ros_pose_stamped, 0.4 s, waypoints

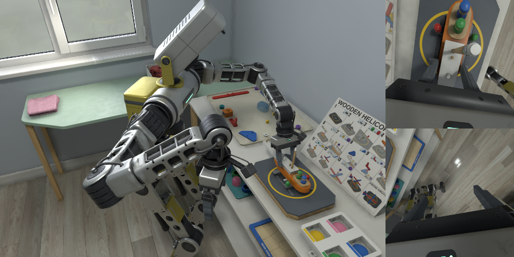R 331 -400 340, 0 0 -100, 0 -100 0, 110. L 496 93 94, 19 -22 -96, -77 -63 -1, 53. Base. Camera 476 -904 917, -30 77 -57, 94 34 -4
right_pose: {position: {x: 0.3309, y: -0.3995, z: 0.3400}, orientation: {x: -1.000, y: 0.000, z: 0.000, w: 0.000}}
right_gripper: {position: 0.1100}
left_pose: {position: {x: 0.4959, y: 0.0926, z: 0.0941}, orientation: {x: 0.894, y: -0.424, z: 0.134, w: 0.060}}
left_gripper: {position: 0.0531}
base: {forward: 0.0000, left: 0.0000, turn_left: 0.000}

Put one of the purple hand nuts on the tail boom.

left_pose: {position: {x: 0.4949, y: 0.1013, z: 0.1488}, orientation: {x: 0.894, y: -0.424, z: 0.133, w: 0.062}}
left_gripper: {position: 0.0461}
